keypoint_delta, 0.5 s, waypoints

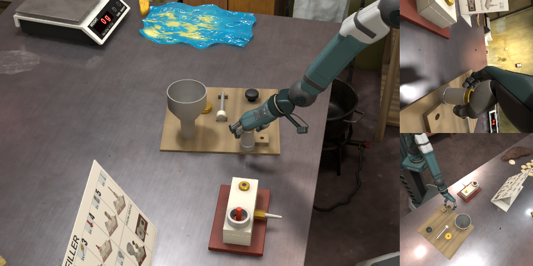R 126 1257 1475, -15 85 51, -96 0 -27, 48, tips 15 16 124, 24 79 125, 7 78 125. Base. Camera 1334, -1 65 76, 100 1 0

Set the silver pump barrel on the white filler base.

R500500500487500496512499503t500507500i500492500m500492500 B500500500
